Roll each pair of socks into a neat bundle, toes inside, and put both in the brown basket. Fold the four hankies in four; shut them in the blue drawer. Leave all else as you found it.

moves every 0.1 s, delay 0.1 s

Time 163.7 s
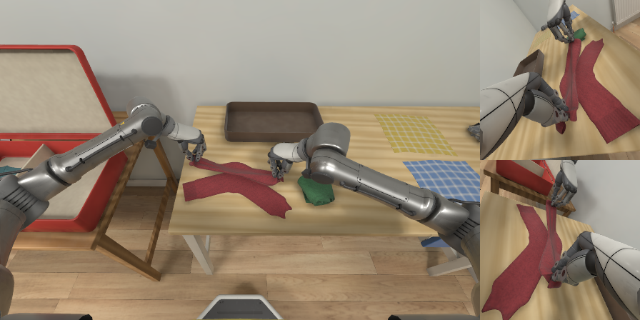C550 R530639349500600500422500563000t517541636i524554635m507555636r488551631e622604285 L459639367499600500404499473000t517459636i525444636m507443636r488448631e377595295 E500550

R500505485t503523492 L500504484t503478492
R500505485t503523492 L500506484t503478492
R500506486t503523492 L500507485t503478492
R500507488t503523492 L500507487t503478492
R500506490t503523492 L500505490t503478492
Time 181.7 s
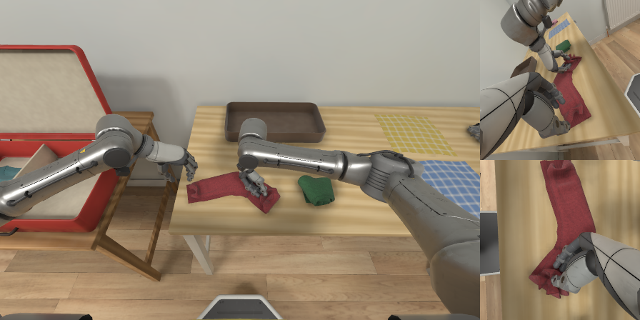C550 R517653341553573457443568546016t516535634i525566636m507568636r488567631e586597317 L451635343500600500404500473036t514476634i525423636m506423635r488423631e363591278 E500550

R499499500501500501500m499498499
hold
hold
hold
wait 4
R500493500501500502500t499497500i500503500m500504500r500503500
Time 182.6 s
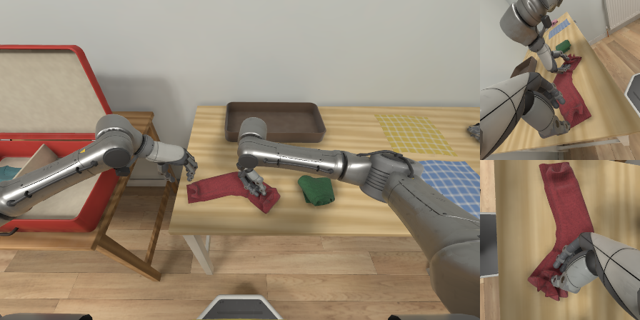C550 R516653341552574458442567546015t516535634i525566636m506566635r488567631e586597317 L451635343500600500404500473036t514476635i525423636m506423635r488423631e363591278 E500550

R499487501503500504500t499493500i500507500m500507500r500507500
R499481501506500507500t498490500i500510500m500510500r500510500
R500479500509500510500
R504484496510500512500
R509490493511500514500
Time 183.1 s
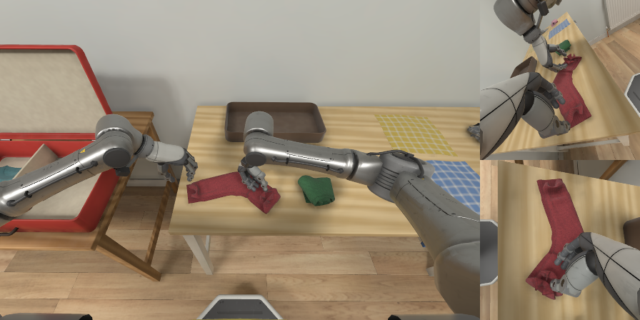C550 R515646342543584467434554553034t514526634i525576636m506576635r488576631e595596314 L451635343500600500404500473036t514476635i525423636m506423635r488423631e364591278 E500550

R514494489511500514500
R516496487511500514500
R516497486511500514500
R516498486510500514500
R515499488510500514500
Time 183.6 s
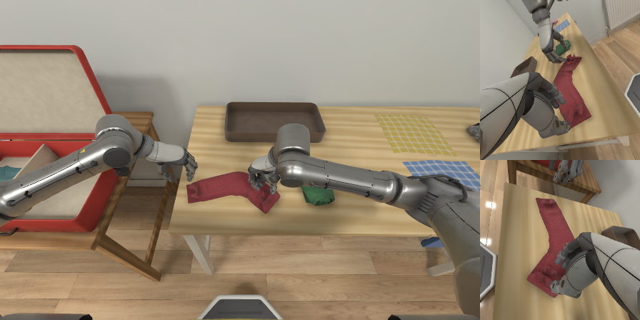C550 R521643338518597486424523561035t514525634i525577636m506576635r488577631e615602296 L451635344500600500404500473036t514476635i525423636m506423635r488423631e363591279 E500550

R512500490511500514500
R510501491511500514500
R509501493511500514500
R508502493511500514500
R507502493511500514500
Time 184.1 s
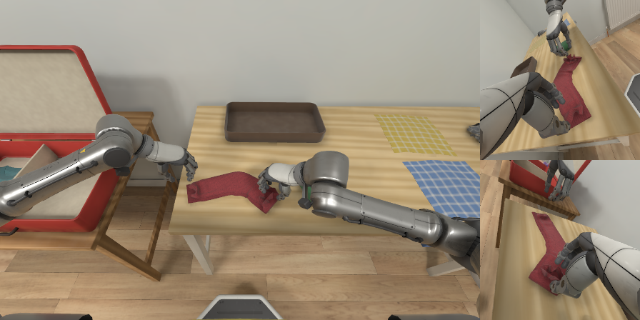C550 R525643334492599506422490562036t514525634i525577636m506576635r488577631e627608272 L451635344500600500404500473036t514476635i525423636m506423635r488423631e363592279 E500550

R507503494512500514500
R506504494512500514500
R506505495511500515500
R505505496511500514500
R504505497509500511500
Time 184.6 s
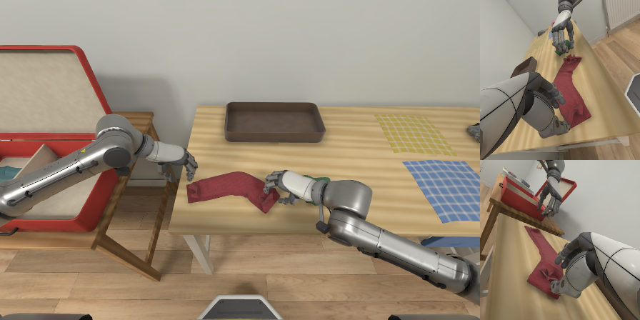C550 R527644333466590526429457556036t514525634i525577636m506576635r488577631e630614249 L451635344500600500404500473036t514476635i525423636m506423635r488423631e363592279 E500550

R502504497507501508500
hold
R500501499501500501500
hold
hold
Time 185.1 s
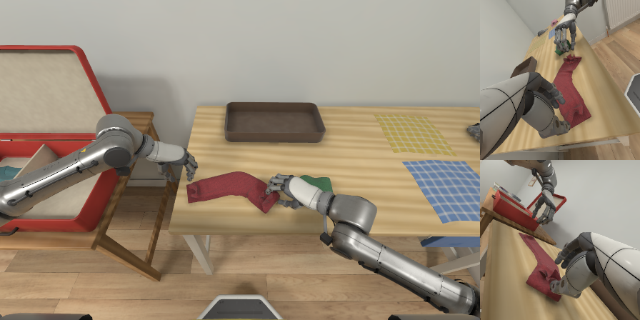C550 R528645332458584534434446552036t514525634i525577636m506576635r488577631e629616243 L451635344500600500404500473036t514476635i525423636m506423635r488423631e363592279 E500550

hold
hold
hold
R499499499
hold
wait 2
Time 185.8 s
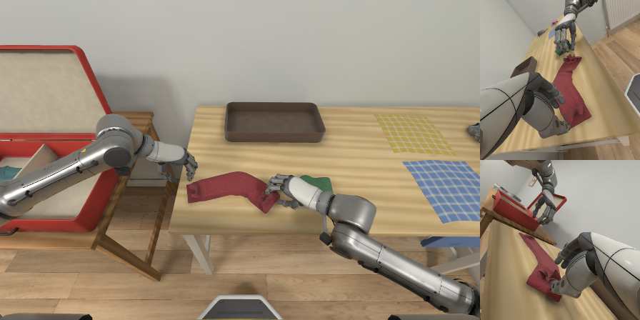C550 R528645332458584534434446552036t514525634i525577636m506576635r488577631e629616243 L451635344500600500404500473036t514476635i525423636m506423635r488423631e363592279 E500550

R499502499t500499500i500501500m500501500r500501500
R499506499500501500500
R498510500499502500500
R497512500499503500500
R497513500
R498512500
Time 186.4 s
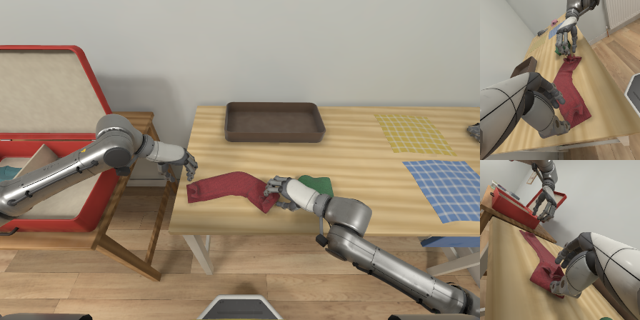C550 R526650333459585534436447555037t514524634i525577636m506577635r488578631e625621240 L451635344500600500404500473036t514476635i525423636m506423635r488423631e363592279 E500550

R499510500
R500507500
R500503499
hold
hold
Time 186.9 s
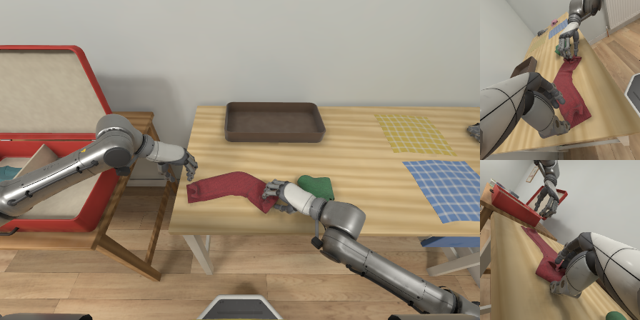C550 R526654333459585534436447555037t514524634i525577636m506577635r488578631e624622240 L451635344500600500404500473036t514476635i525423636m506423635r488423631e363592279 E500550

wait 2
R500500499t501505500i500496500m500497500r500497500
R501501499t501506500i500494500m500495500r500495500
R501501499t501506500
R500501500t501505500i500494500m500495500r500495500
R500501500t501504500i500494500m500495500r500496500
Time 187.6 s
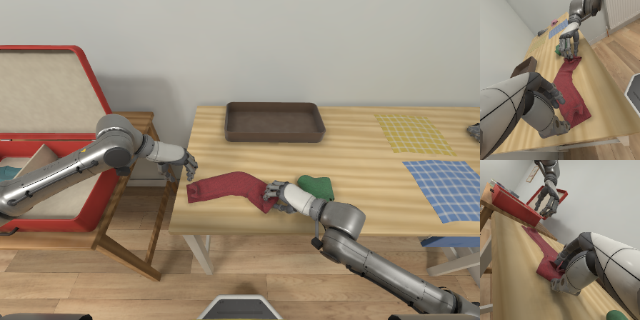C550 R526655333459585534436447555025t515531634i525571636m506572635r488573631e624622240 L451635344500600500404500473036t514476635i525423636m506423635r488423631e363592279 E500550

R500501499t501504500i500494500m500495500r500495500
R500501499t501504500i500494500m500495500r500495500
R500501499t501505500i500494500m500495500r500495500
Rt501504500i500494500m500495500r500495500
R501501499t501505500i500494500m500495500r500495500
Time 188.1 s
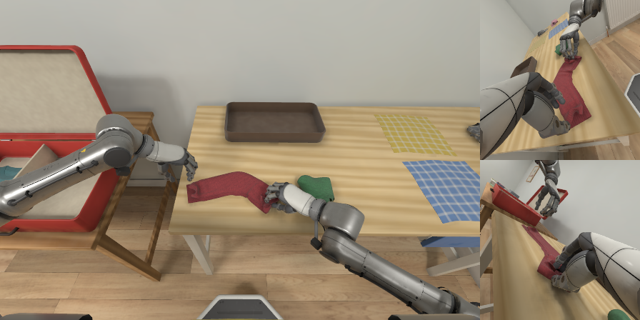C550 R526656333459585534436447555010t516537634i525562636m506564635r488565631e623622240 L451635344500600500404500473036t514476635i525423636m506423635r488423631e363592279 E500550

Rt501505500i500493500m500495500r500495500
R500501500t501505500i500493499m500495500r500495500
R500501500t501505500i500492498m500495500r500495500
R500501499t501506500m500495500r500495500
Rm500494500r500495500
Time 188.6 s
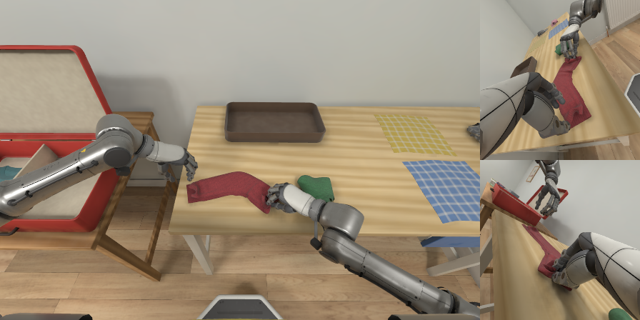C550 R526656333459585534436447555000t517541635i527555636m506558636r488557631e623622240 L451635344500600500404500473036t514476635i525423636m506423635r488423631e363592279 E500550

Rt500502499i498498499m500494499r500495500
Rt501508497i498496498m500497498r500496500
Rt502514495i497492497m500496497
Rt502520494i497489497m500495497
Rt502520494m500494497
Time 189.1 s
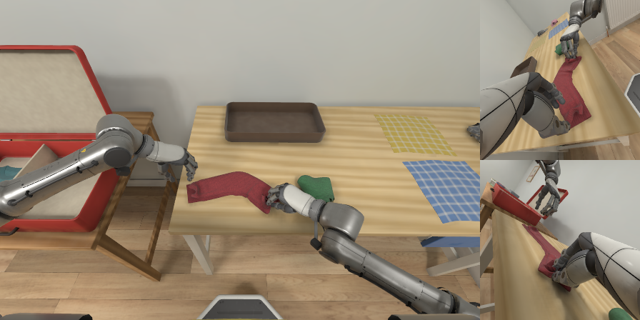C550 R526657333459585534436447555000t517542635i526555636m507556636r488552631e623622240 L451635344500600500404500473036t514476635i525423636m506423635r488423631e363592279 E500550

Rt502520494i497489496
Rt502520493
Rt502520493
R499498500498500497500t502520493
R498495501495500494500t502520493
R498492502493500491500t502520493
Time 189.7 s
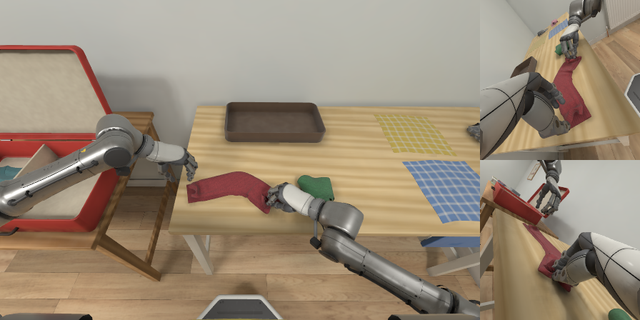C550 R526656333463587531433452557000t517542636i526555636m507556636r488552631e624621243 L451635344500600500404500473036t514476635i525423636m506423635r488423631e363592279 E500550

R497491502491500488500t502520493
R496490502489499487500t502520493
R496490502489499487500t502520493
R496491502489500487500t502520493
R496492503489500487500t502520493
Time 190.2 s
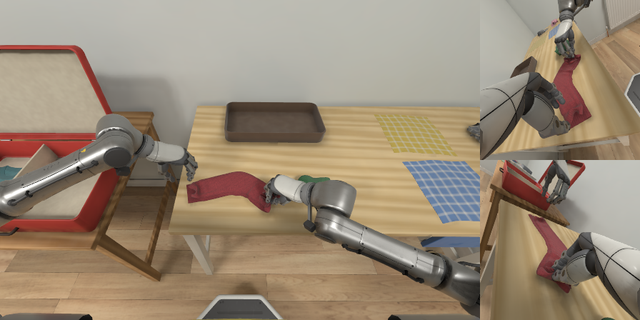C550 R525652334485598513425480563000t517542636i526555636m507556636r488552631e624616263 L451635344500600500404500473036t514476635i525423636m506423635r488423631e363592279 E500550

R495492503489499486500t502520493
R495493503489499486500t502520493
R495493503489499487500t502520493
R495493503490499487500t502520493
R494494504490498487500t502520493
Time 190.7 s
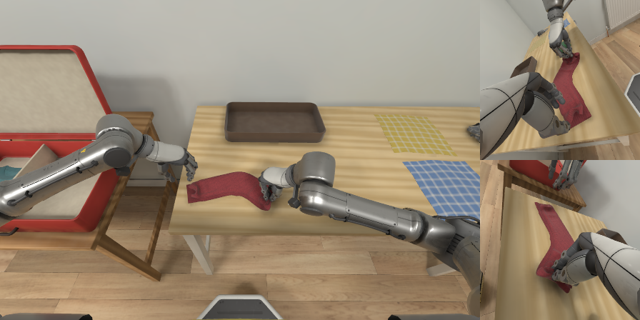C550 R524649335510599493423512563000t517542636i526555636m507556636r488552631e617609286 L451635344500600500404500473036t514476635i525423636m506423635r488423631e363592279 E500550

R493494504489499487500t502520493
R494495504489499486500t502520493
R494496504490499486500t502520493
R493497504490499487500t502520493
R493499504490499487500t502520493
